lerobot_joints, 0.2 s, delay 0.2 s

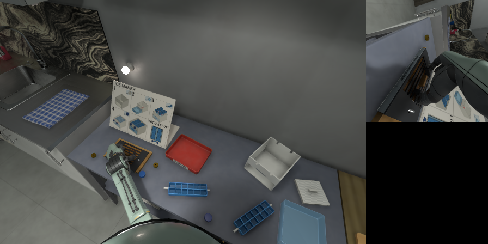R joints -15 12 84 -13 -44 -40, 718 113 43, 48 -47 -74, 70 72 0, 58, tips 20 3 149, 19 109 150, 8 52 81, -13 49 72. Torso joints 721. Base. Head -18 47. Camera 106 -24 881, 65 -21 -73, -31 -95 0
{"j1.pos": -15.1, "j2.pos": 12.5, "j3.pos": 83.7, "j4.pos": -12.7, "j5.pos": -43.6, "j6.pos": -40.4, "grip.pos": 51, "thumb_x.pos": 19.6, "thumb_y.pos": 3.1, "thumb_z.pos": 148.9, "index_x.pos": 19.3, "index_y.pos": 108.9, "index_z.pos": 149.9, "middle_x.pos": 8.3, "middle_y.pos": 52.4, "middle_z.pos": 80.9, "ring_x.pos": -13.3, "ring_y.pos": 48.6, "ring_z.pos": 72.3, "t1.pos": 720.8, "forward.pos": 0.0, "left.pos": 0.0, "turn_left.pos": 0.0, "pan.pos": -18.0, "tilt.pos": 47.1}

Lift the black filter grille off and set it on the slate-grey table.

{"j1.pos": -14.9, "j2.pos": 12.4, "j3.pos": 87.8, "j4.pos": -11.7, "j5.pos": -47.4, "j6.pos": -41.8, "grip.pos": 38, "thumb_x.pos": 20.6, "thumb_y.pos": 23.8, "thumb_z.pos": 149.0, "index_x.pos": 20.4, "index_y.pos": 89.1, "index_z.pos": 149.7, "middle_x.pos": 8.3, "middle_y.pos": 53.0, "middle_z.pos": 76.4, "ring_x.pos": -13.3, "ring_y.pos": 50.1, "ring_z.pos": 68.3, "t1.pos": 720.8, "forward.pos": 0.0, "left.pos": 0.0, "turn_left.pos": 0.0, "pan.pos": -17.9, "tilt.pos": 47.1}
